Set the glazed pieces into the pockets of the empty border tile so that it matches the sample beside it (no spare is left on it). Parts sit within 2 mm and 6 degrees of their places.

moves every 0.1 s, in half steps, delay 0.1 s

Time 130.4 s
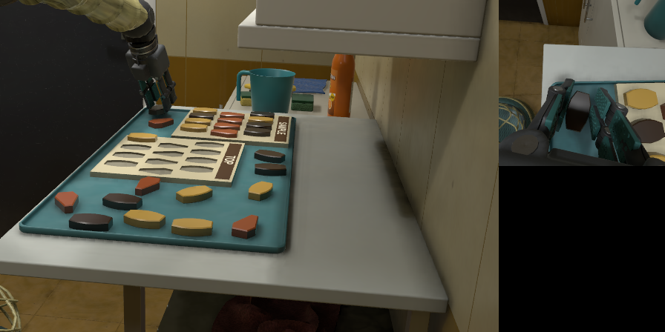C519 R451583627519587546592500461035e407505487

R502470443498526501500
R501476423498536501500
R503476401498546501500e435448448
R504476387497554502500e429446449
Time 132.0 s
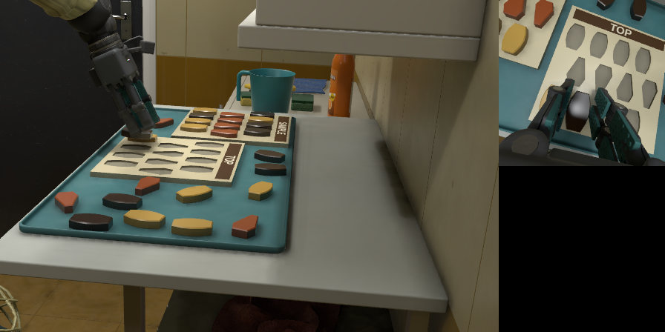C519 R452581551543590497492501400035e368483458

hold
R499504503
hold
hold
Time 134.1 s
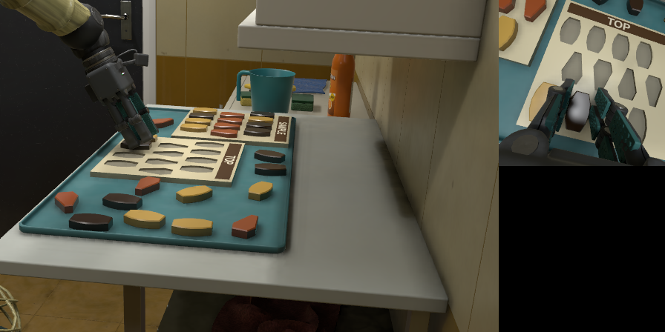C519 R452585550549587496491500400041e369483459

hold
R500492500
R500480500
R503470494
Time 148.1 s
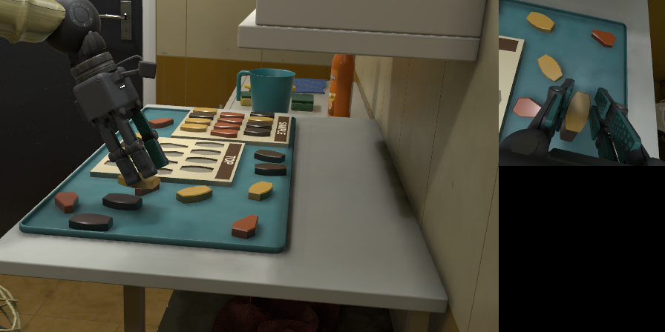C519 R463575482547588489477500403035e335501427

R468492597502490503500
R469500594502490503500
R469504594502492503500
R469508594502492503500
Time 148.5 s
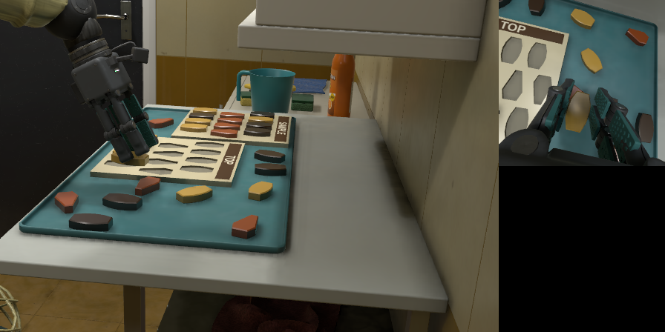C519 R457575503546589492484500401035e340494433

R468510593500490504500
R472514583500490504500e535484528
R479516568
R486520547501496502500
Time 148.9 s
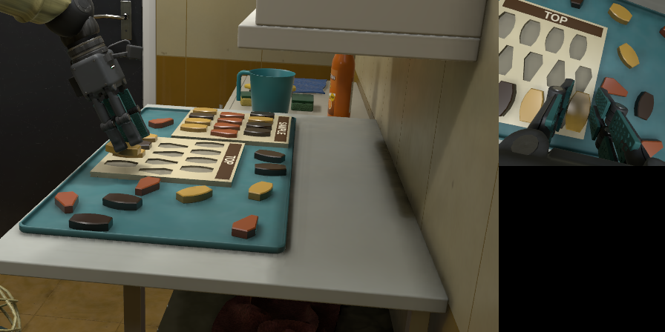C519 R451578520544590495489499401035e347489440

R490518531
R495518515
R499516505
R500510500
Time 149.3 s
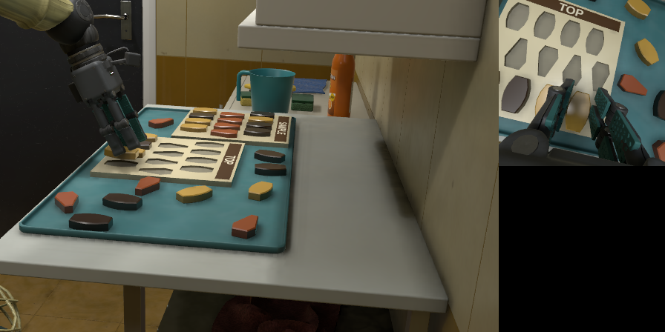C519 R450582525544590496491500400035e351489442

hold
hold
hold
R501500502501498502500
R498504501501498506500
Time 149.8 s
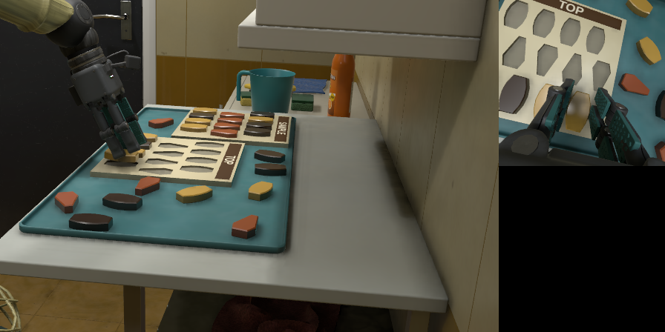C519 R450582525543590496491500400035e351489441

R497508499503496510500
R497508499
R500508500
R503504501
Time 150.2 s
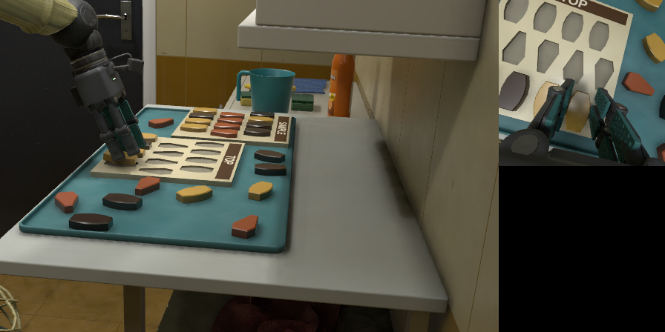C519 R449584524540592498493501400035e352491441

R505502501498500497500
R503502501499500491500
R497504502499500487500
R496504500499500487500
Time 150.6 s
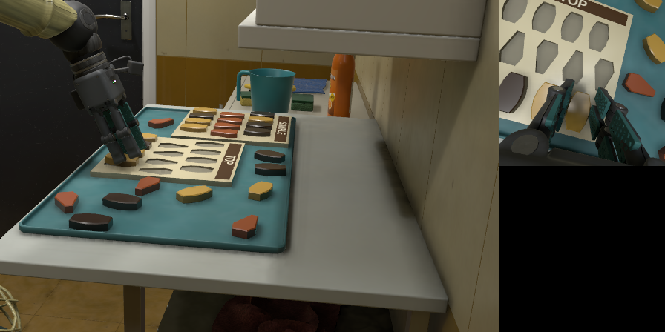C519 R450585524545589498493501400035e351491440

R496504500500500488500
R497502502500500493500
R498502501
hold
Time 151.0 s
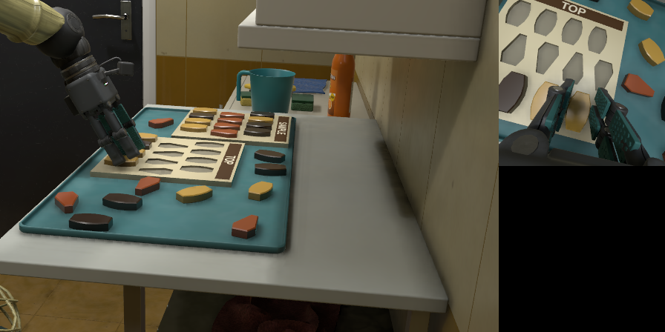C519 R449585524550587497493501400035e350491439

hold
R500500500
hold
hold
hold
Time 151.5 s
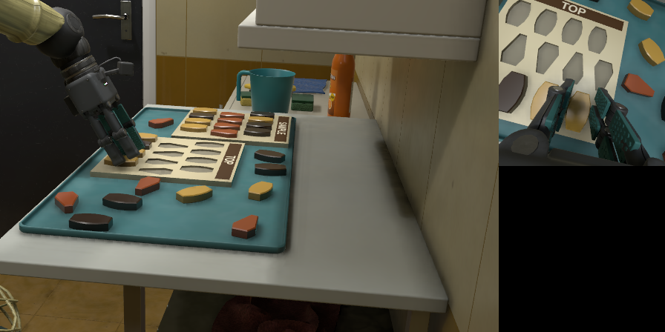C519 R449585524550587497493501400035e350491439

R500500500500500500510
R500502500500500500505
hold
hold
R500494500
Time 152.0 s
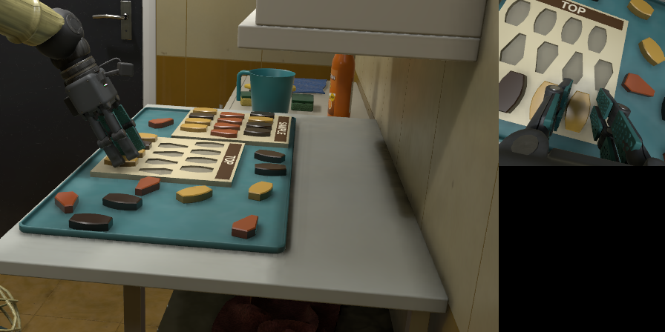C519 R449586524550587497493501400040e350491439

R500482500
R498472497
R495468484498496501500
R492472466498490501529
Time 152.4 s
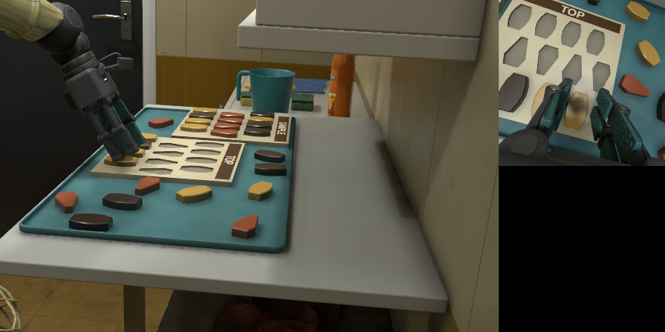C519 R449581523550587497493501400040e346491438

R486478444501486502500
R481486423501482502500
R478490406499476503500
R476496396498472504500
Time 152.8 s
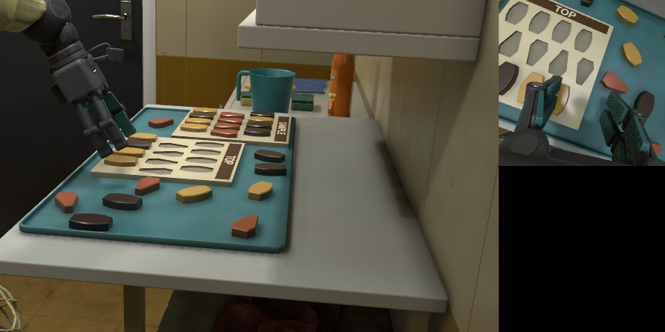C519 R445577510549587503505501400069e330501426

R474504392498472504500
R476510398499474503500e419594445
R479516413499478503500
R483520431498482504500
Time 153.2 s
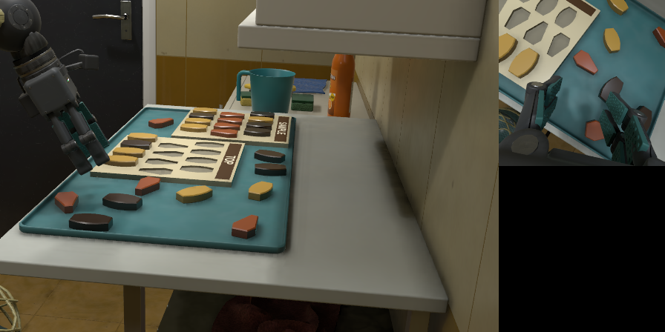C519 R440578488546588513525501403069e312520414

R489520453497488502500
R494516474498494501500
R498508489498496501500
R500502500
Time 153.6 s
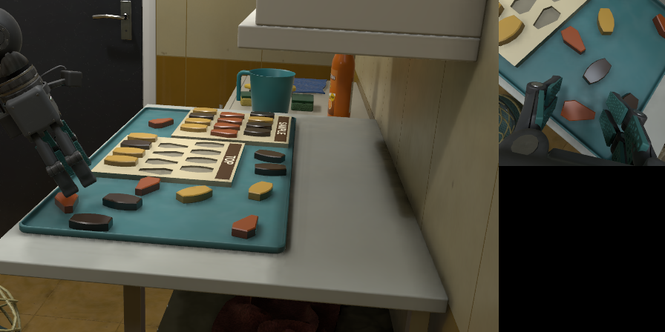C519 R437582478543589516533501406069e307527411

hold
hold
R500510500
R497520499
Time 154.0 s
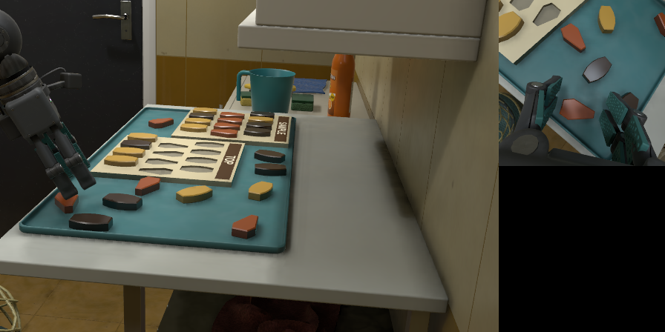C519 R437583478543589515534500406069e308526411

R497520499
R498514501500500500480
hold
hold
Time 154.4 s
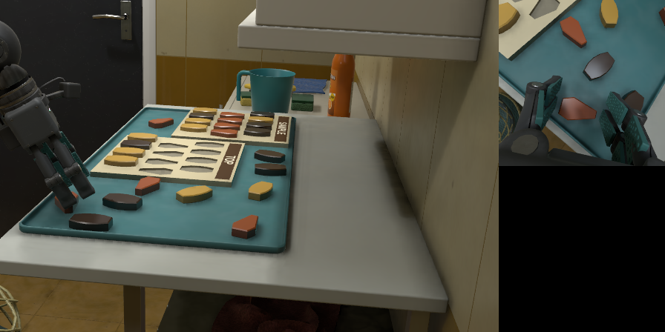C519 R437587478543589515534500406064e308528411

hold
R500496500
R501486502
R502474503500498500500
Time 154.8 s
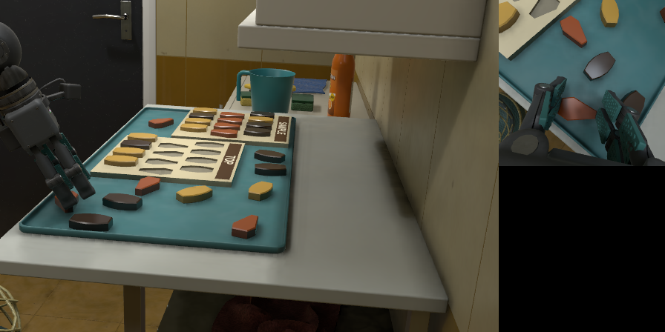C519 R437585478543589516534500406057e307527411

R505466516500494500500
R511464531500488500500
R519470552501480502500
R526476573501472502500
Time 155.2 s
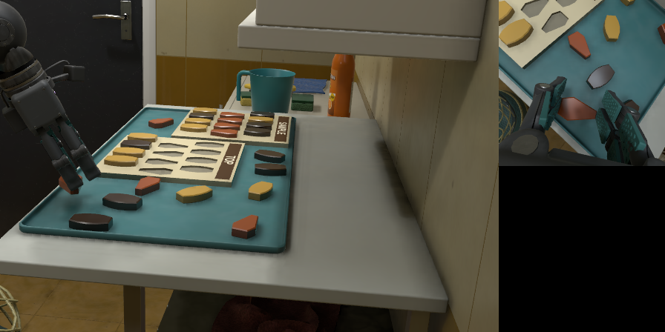C519 R439579484541589519542500409057e312522413

R534478591501464502500
R539478602501458502500
R540482609502456503500
R538490610502456503500
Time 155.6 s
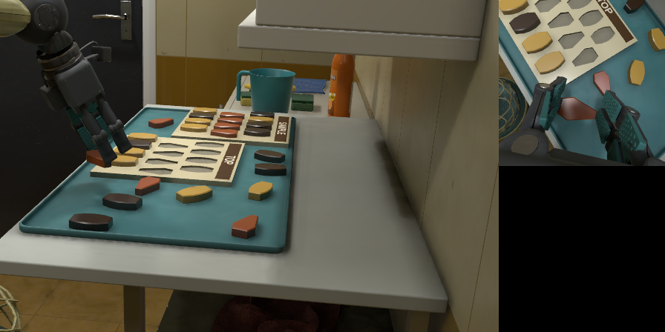C519 R448574505532590530566502425057e330511421

R540496609503456501500
R540500609503456501500
R540502609504456502500
R540506609504456502500
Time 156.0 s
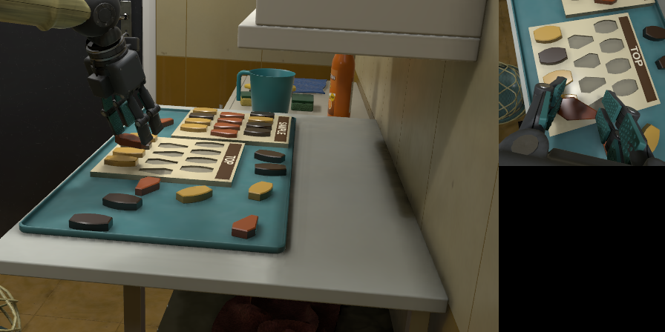C519 R456574528518590540587504451057e353507431

R540510609504456502500
R538514605504458502500
R534516594504464502500
R526516577503470501500
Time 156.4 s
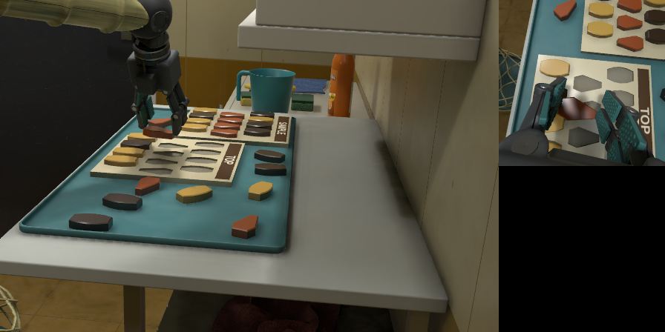C519 R465577550503589545598507479057e375510443

R520518553502478499500
R513518534502486499500
R505518516
R500516504
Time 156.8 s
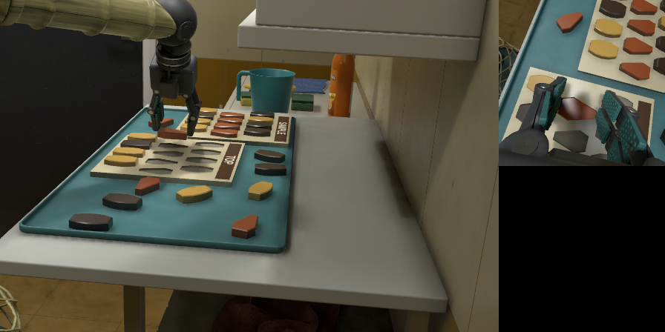C519 R468581559498589546599507491057e384513449

R500510500500500500500
hold
hold
hold
R499500498500500504500
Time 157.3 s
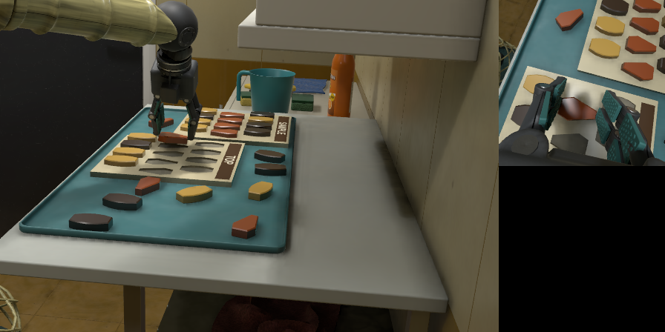C519 R468582559498589546599507491057e384514449

R498504497501500509500
R500508496502500511500
R501508497
R502506499500500500500
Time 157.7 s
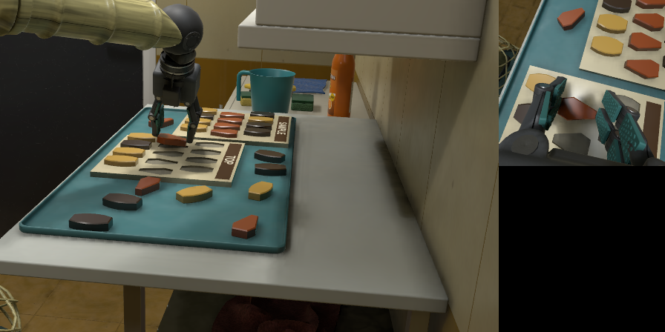C519 R468583558493588547599513491057e386516449

R503504501500500496500
R503502501500500493500
R500504500500500488500
R496506500499500487500
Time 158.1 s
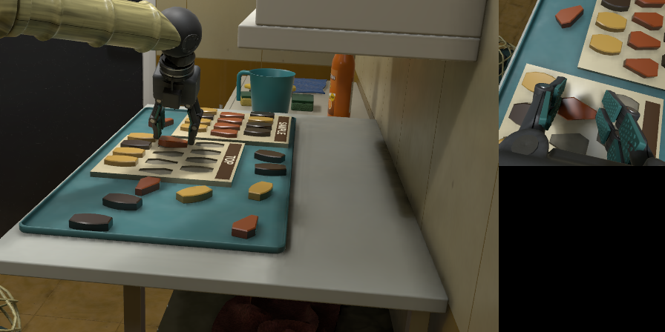C519 R468584558499588547599506491057e384516448

R494504501499500487500
R497504502499500491500
R498502501
R498502501500500500500
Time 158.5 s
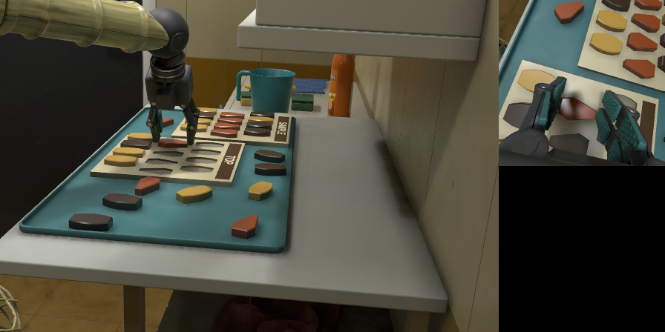C519 R468585558504589546600500491057e382515447

hold
hold
R500502500501500502510
R501502502501500502504
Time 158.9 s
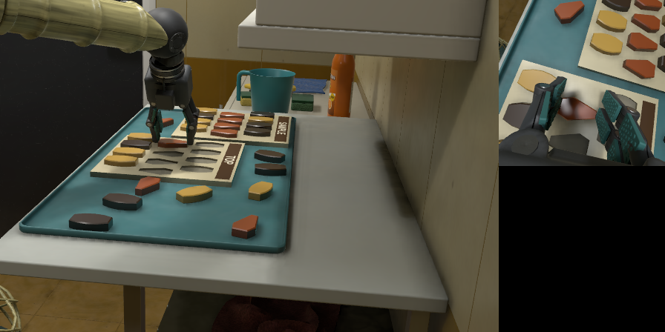C519 R467585558504589546600500491063e382515446

hold
hold
R498498501
hold
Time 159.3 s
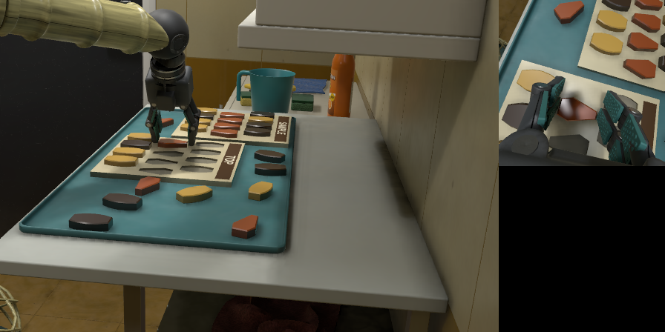C519 R467585558504588546600501491061e382515446

R500492500
R500480500
R500470493
R499470482500502500500
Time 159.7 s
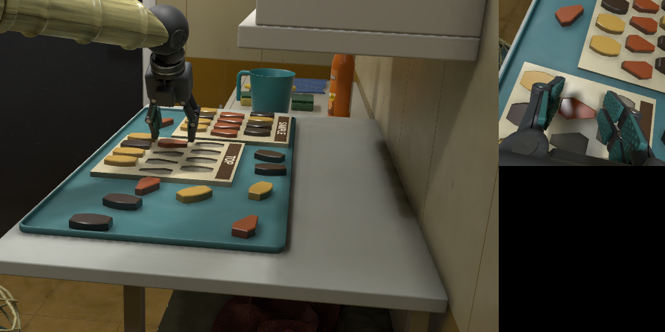C519 R467581557504588547600501491061e381514446

R498476464500504500486
R496484445500506500500
R496488426500508500500
R496490410500510500500
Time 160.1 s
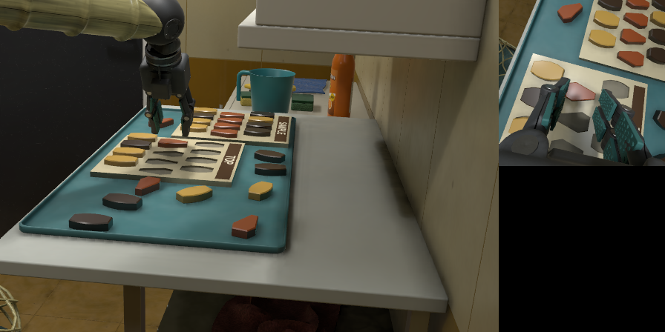C519 R467578546506588546599500487047e374514440

R496492401500512500500
R496496401500512500500
R494502402500512500500
R494508402501510502500
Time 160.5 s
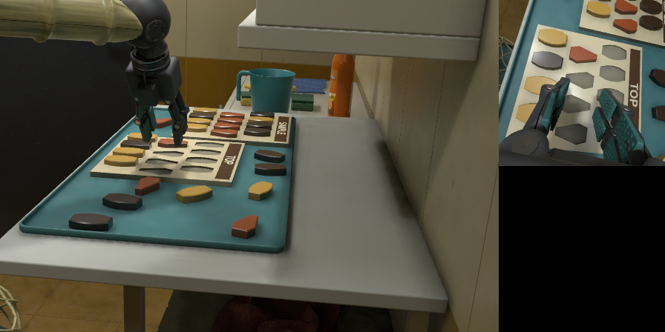C519 R465577522510588546597501477047e361518429

R495512408502510499500
R496518421500510500500
R496520442500506500500
R498520462500504500500
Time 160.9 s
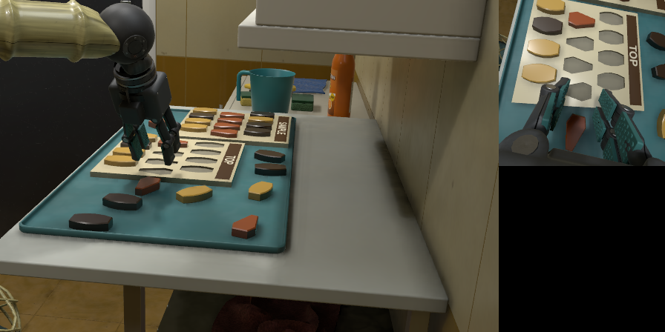C519 R464581506513587547596501472047e351524423

R500516479
R499508491
hold
hold
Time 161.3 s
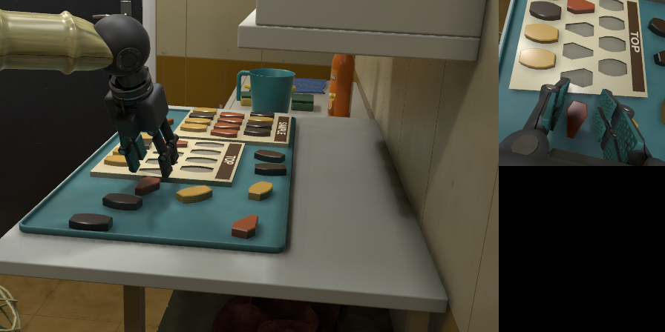C519 R464583504514587547596501471047e350525421

R500508500498502501500
R499518498498504501500
R499520498
R500514500499502498480
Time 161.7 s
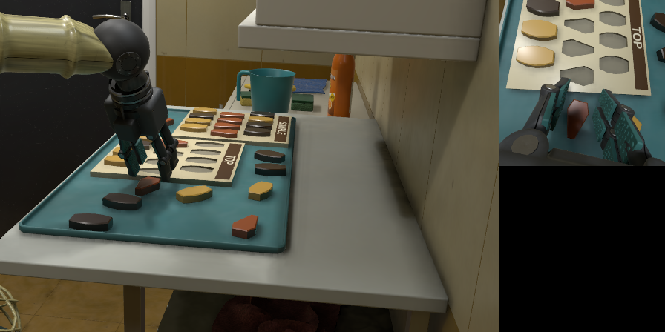C519 R464586503514588546595501469047e350526421

R501508502
R501502502500500500500
hold
R500498500
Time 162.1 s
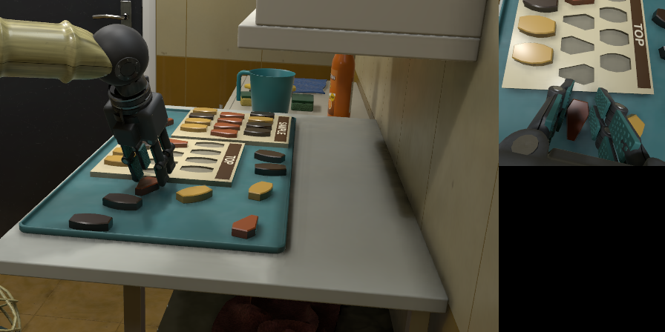C519 R464586504514588546595501469035e350526421

R498486501
R499474503500502500490
R501466509500508500500
R504464519500516500500
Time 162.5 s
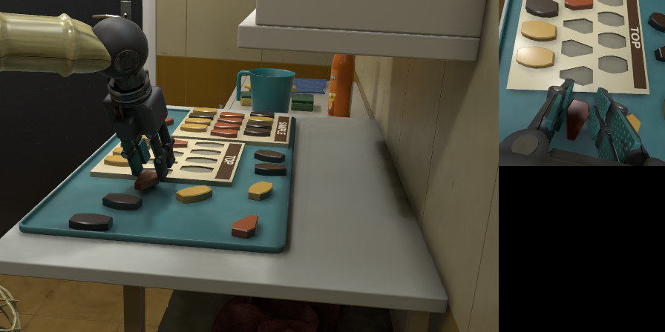C519 R464581505516588545594501465035e349524421

R505468532502528499500
R506476543502538499500e495456515
R508482553501548497500
R509486559501556497500
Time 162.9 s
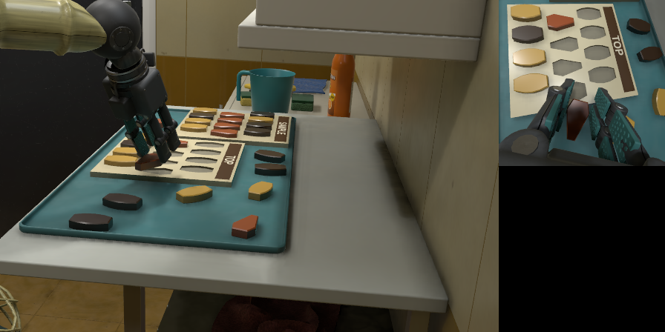C519 R466577512528587540582501443035e349515425

R509492564502560496500
R509494564502562496500
R510498561502560496500
R509500559501558497500
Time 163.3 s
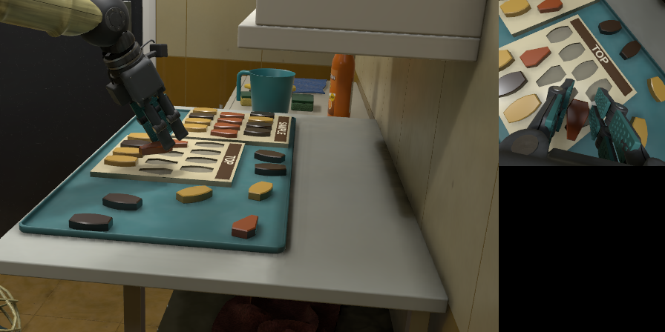C519 R468576526545586525549500413035e353497437

R507502556501558497500
R507504556501556497500
R507506552501552497500
R506508545501546497500
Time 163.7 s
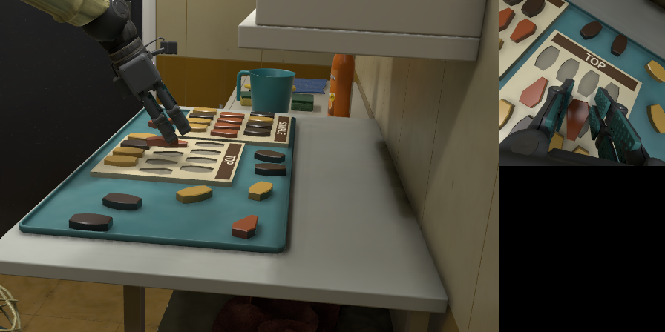C519 R470577539553585504507500400035e361478458

R504510535501534497500
R504514523499522498500
R502518511500512500500
R500518504
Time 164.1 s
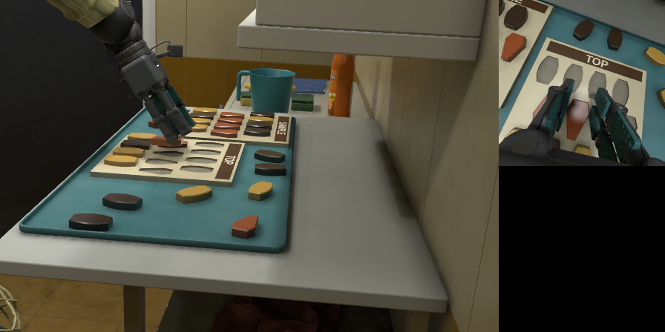C519 R471581543554584496492500400035e366473470

R498512501
hold
hold
hold
R503502498500502496500
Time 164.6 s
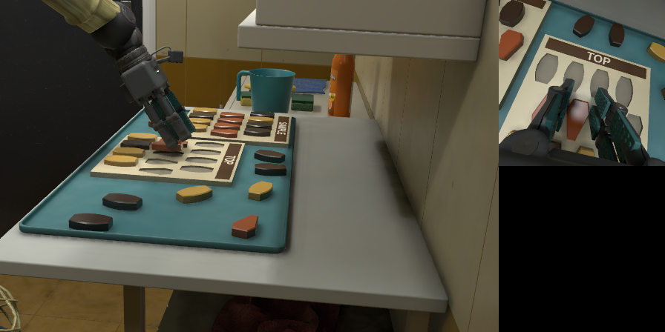C519 R471582543554584496492500400035e367473471

R503502494500504488500
R501504495
R501506497500502496500
R500506500500500500500
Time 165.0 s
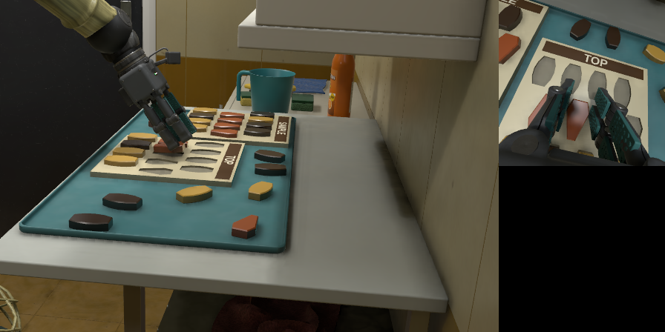C519 R471583542558581495490501401035e367473471

R494506501499500503500
R496504500500500507500
R500506500501500513500
R505510501502500515500
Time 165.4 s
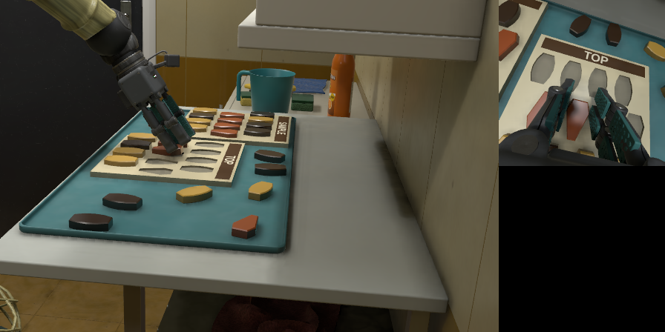C519 R471584542555583495490500401035e368473471

R505510501501500513500
R503504501500500507500
hold
hold
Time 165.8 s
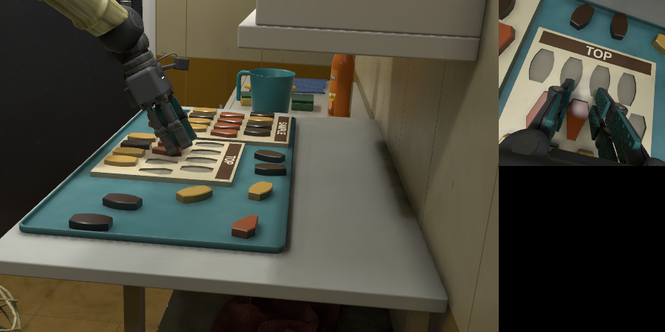C519 R472585542548588495490500401035e370475471

R500500500
hold
hold
hold
R500500500500500500510
R500500500500500500505
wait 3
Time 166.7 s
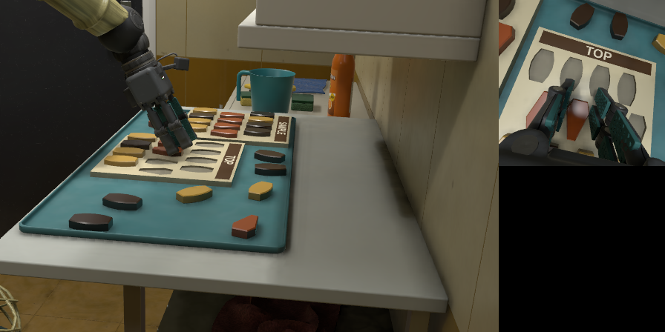C519 R472585542548587495490500401035e370475471

hold
hold
hold
R501498502
R501488502
